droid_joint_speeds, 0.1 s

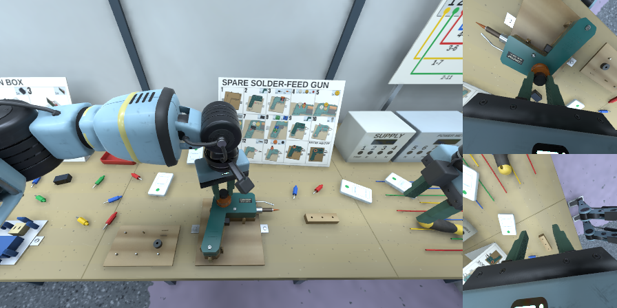R joints 142 83 -106 125 -83 94 146, 382 -395 164, 0 0 -100, -97 25 0, 50. L joints 120 17 -94 102 -89 87 103, 451 21 106, -1 1 -100, -32 95 1, 25. Torso joints 392. Base. Head 0 45. Camera 201 0 498, 71 0 -71, 0 -100 0

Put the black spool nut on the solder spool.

[0.00, 0.00, 0.00, 0.00, 0.00, 0.00, 0.00, 0.55, -0.04, -0.02, 0.05, -0.02, -0.03, 0.05, -2.14, 0.83, 0.000, 0.000, 0.000, 0.00, 0.00, 0.00]
